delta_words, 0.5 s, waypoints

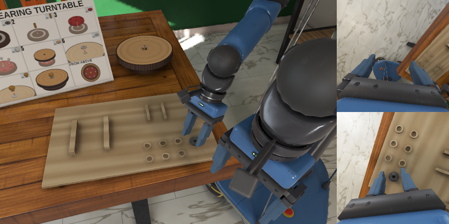R 65 544 454, -28 93 -25, -67 0 75, 43. L 114 373 203, -13 99 2, -62 -10 78, 94. Base. Camera 584, -1 70 71, 100 1 0

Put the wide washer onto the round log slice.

R down 14 tipaway 0 L right 0 B500500500
